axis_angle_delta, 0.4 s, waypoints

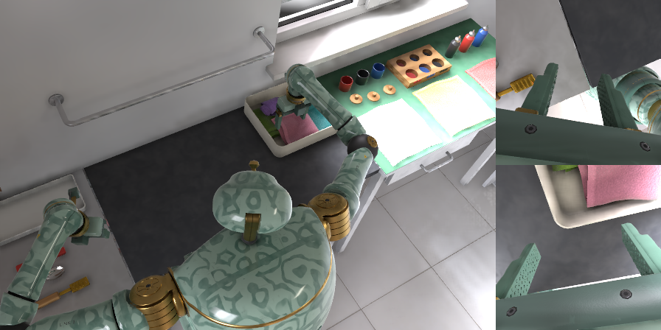R 513 -422 183, 1 0 -100, -1 -100 0, 91. L 391 302 207, 14 -27 -95, -54 -83 15, 45. Base. Camera -289 285 1451, 46 -32 -83, -49 -87 6

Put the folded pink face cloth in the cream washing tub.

right position: -3.0 6.5 1.4; rotation: 0.89 0.41 -0.20 1.1; gripper: 9.5
left position: 0.0 0.0 0.0; rotation: 0.57 -0.82 -0.01 0.6
base: 0.0 0.0 0.0
